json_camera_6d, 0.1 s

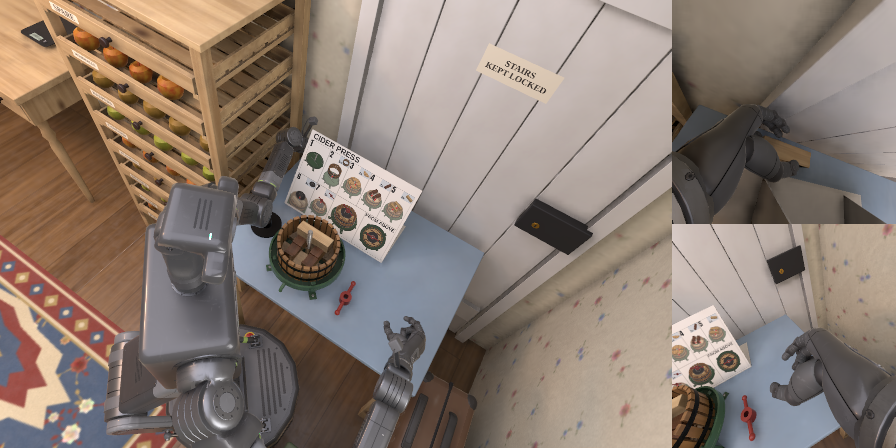R 163 261 1064, -30 -37 88, 95 -17 26, 25, tips 15 19 124, 15 75 125, 7 43 74, -10 40 66, -21 39 59. L 6 -240 1529, 75 62 23, -14 49 -86, 46, tips 15 -16 124, 24 -77 126, 7 -78 125, -10 -41 66, -21 -39 60. Base. Camera 1225, 13 -54 -83
{"right": {"position": [0.163, 0.261, 1.064], "rotation": [-0.053, -0.915, -0.400, 0.951, -0.168, 0.258], "gripper": 0.025, "thumb": [0.015, 0.019, 0.124], "index": [0.015, 0.075, 0.125], "middle": [0.007, 0.043, 0.074], "ring": [-0.010, 0.040, 0.066], "little": [-0.021, 0.039, 0.059]}, "left": {"position": [0.006, -0.240, 1.529], "rotation": [0.642, -0.618, -0.453, -0.139, 0.488, -0.862], "gripper": 0.046, "thumb": [0.015, -0.016, 0.124], "index": [0.024, -0.077, 0.126], "middle": [0.007, -0.078, 0.125], "ring": [-0.010, -0.041, 0.066], "little": [-0.021, -0.039, 0.060]}, "base": [0.000, 0.000, 0.000]}

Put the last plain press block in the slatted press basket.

{"right": {"position": [0.163, 0.261, 1.064], "rotation": [-0.053, -0.915, -0.401, 0.952, -0.168, 0.257], "gripper": 0.025, "thumb": [0.015, 0.019, 0.124], "index": [0.015, 0.075, 0.125], "middle": [0.007, 0.043, 0.073], "ring": [-0.010, 0.040, 0.065], "little": [-0.021, 0.039, 0.059]}, "left": {"position": [0.007, -0.237, 1.536], "rotation": [0.616, -0.620, -0.486, -0.149, 0.514, -0.845], "gripper": 0.047, "thumb": [0.015, -0.016, 0.124], "index": [0.024, -0.078, 0.126], "middle": [0.006, -0.078, 0.125], "ring": [-0.010, -0.041, 0.066], "little": [-0.021, -0.039, 0.060]}, "base": [0.000, 0.000, 0.000]}
